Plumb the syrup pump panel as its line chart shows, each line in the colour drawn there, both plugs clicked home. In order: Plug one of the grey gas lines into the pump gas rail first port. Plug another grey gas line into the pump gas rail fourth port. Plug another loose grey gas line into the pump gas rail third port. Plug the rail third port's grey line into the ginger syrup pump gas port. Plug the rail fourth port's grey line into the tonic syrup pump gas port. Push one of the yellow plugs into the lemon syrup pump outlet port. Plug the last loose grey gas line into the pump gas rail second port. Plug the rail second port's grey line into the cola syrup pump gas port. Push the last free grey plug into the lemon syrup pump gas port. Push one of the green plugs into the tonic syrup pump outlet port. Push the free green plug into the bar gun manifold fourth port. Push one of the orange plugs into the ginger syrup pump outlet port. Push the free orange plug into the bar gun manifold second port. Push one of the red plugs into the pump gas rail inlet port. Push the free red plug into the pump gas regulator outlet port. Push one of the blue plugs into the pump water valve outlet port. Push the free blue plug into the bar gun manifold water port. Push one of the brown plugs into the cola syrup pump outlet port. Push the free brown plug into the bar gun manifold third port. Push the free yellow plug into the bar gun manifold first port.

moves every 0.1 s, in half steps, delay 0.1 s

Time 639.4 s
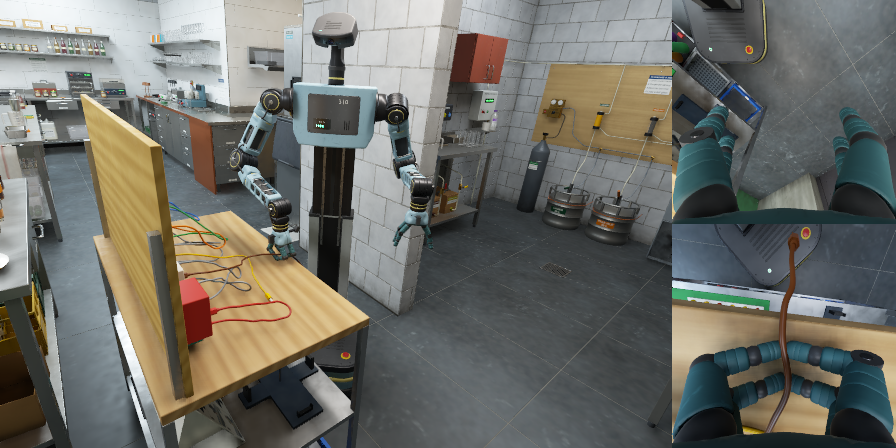C523 R455673564502600501572500431000t519493608i519508608m481504609r481495609e409591619 L581646564500600500600500493112t519566631i519434631m481434631r481566631e578591640

R500484502
R500482502
hold
R500492502
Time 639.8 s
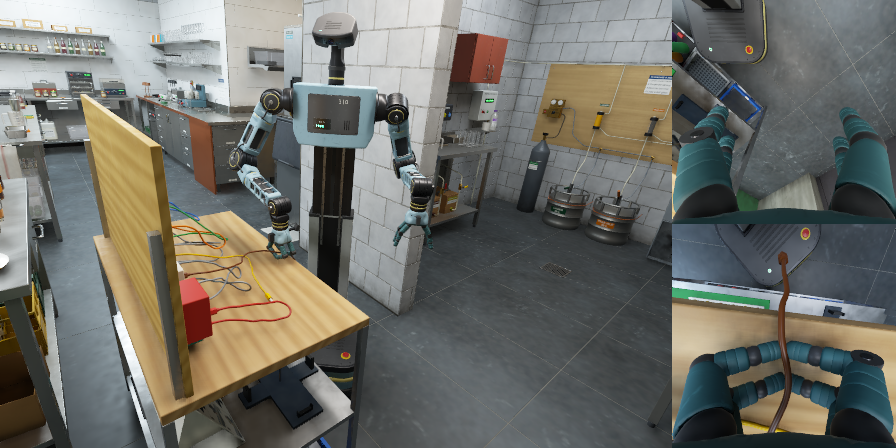C523 R455671564502600501572499431000t519493608i519508607m481504609r481495609e408590619 L581646564500600500600500493112t519566631i519434631m481434631r481566631e578591640

R502496500
hold
hold
hold
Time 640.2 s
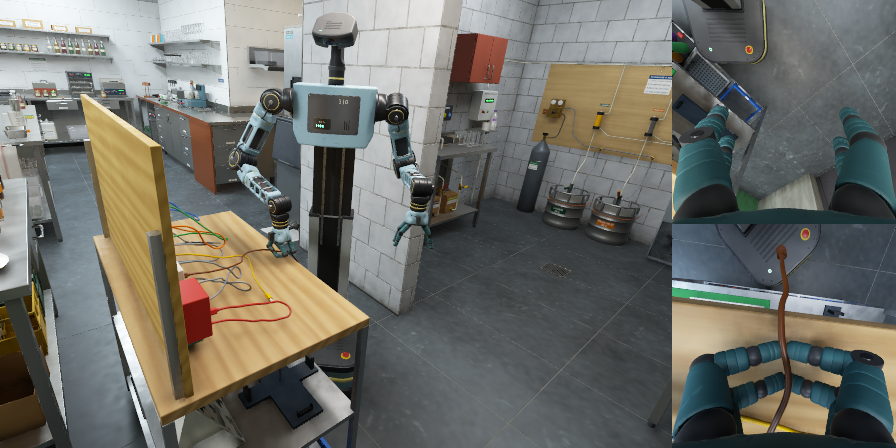C523 R455670564502600501572500431000t519493608i519508607m481504609r481495609e408590619 L581646564500600500600500493112t519566631i519434631m481434631r481566631e578591640

hold
hold
hold
R499480498500504500500
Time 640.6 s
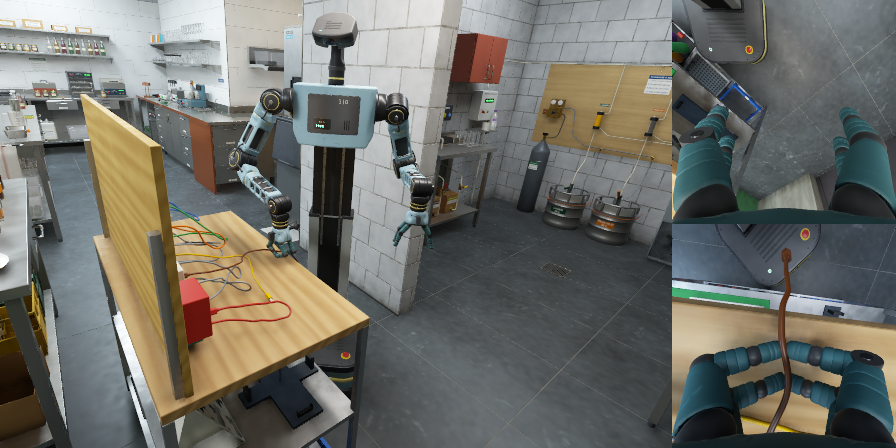C523 R455670564502600501572500431000t519493608i519508607m481504609r481495609e408590619 L581646564500600500600500493112t519566631i519434631m481434631r481566631e578591640

R496458493500512500500
R493432480500530500500
R489418469500546500500
R489424458502564500500
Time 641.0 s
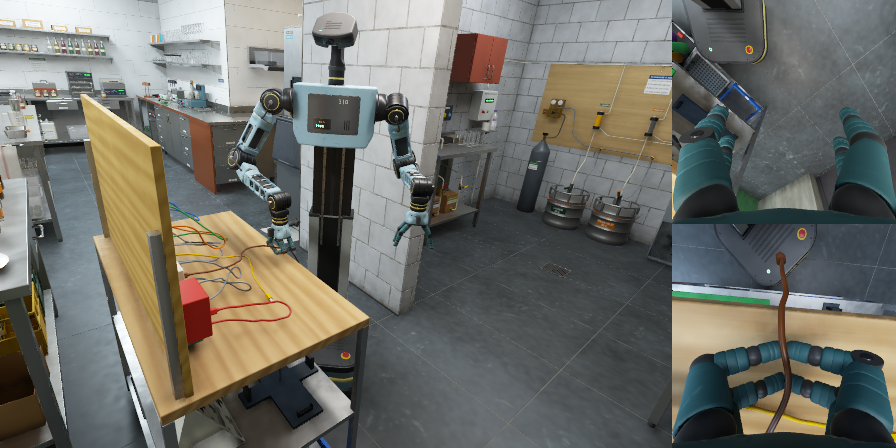C523 R455664563502600501568499426000t519493608i519508607m481504609r481495609e407590619 L581646564500600500600500493112t519566631i519434631m481434631r481566631e578591640

R487442452502578500500
R488466448502586500500
R488482448500588500500
R487496450500588500500
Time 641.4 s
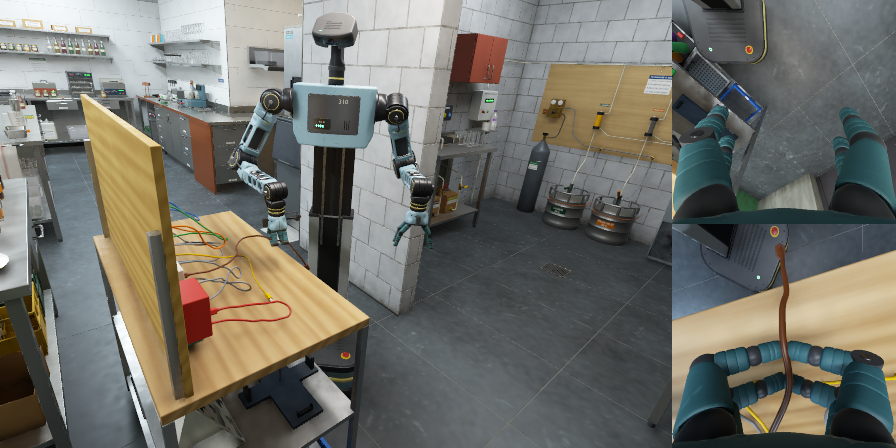C523 R453654556502600501539500408000t519493608i519508607m481504609r481495609e409591618 L581645564500600500600500493112t519566631i519434631m481434631r481566631e578591640

R487506454500588500500
R488518458500588500500
R489530460500586502500
R490554465500580502500
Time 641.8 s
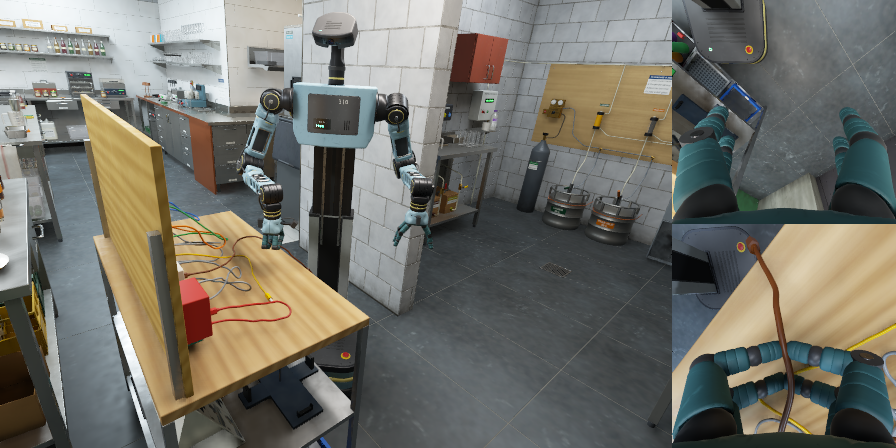C523 R451654547503600501483501402000t519494608i519508607m481504609r481495609e417594616 L581646564500600500600500493112t519566631i519434631m481434631r481566631e578591640

R491574471498568501500
R492578482498546501500t500514488
R496570493i500480481
R498544500
